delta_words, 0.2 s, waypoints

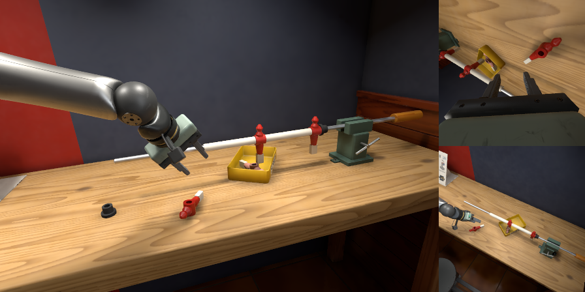R -79 248 569, 34 77 54, -78 56 -30, 50. Base. Camera 383, -2 35 94, 100 7 0

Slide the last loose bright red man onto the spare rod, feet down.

R left 28 down 72 near 38 tipaway 17 cw 30 tipleft 32 B500500500
